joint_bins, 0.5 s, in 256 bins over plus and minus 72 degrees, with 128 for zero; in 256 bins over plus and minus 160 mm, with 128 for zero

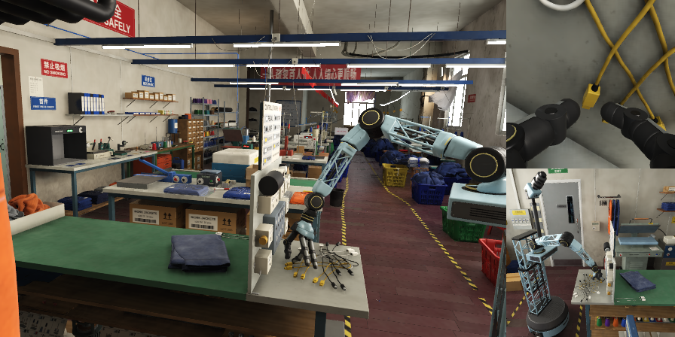R joints 16 70 31 95 -42 10 -124, 784 183 43, 20 36 -91, -92 39 -5, 20, tips 0 -23 176, 30 123 159, 0 20 178, -30 125 157. Torso joints 711. Base. Camera 139 1655 702, 50 -85 -15, -86 -51 3

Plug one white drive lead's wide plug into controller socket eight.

129 130 129 126 127 130 126 34 128 128 128 128 128 128 128 128 128 128 128 128 128 128 128 128
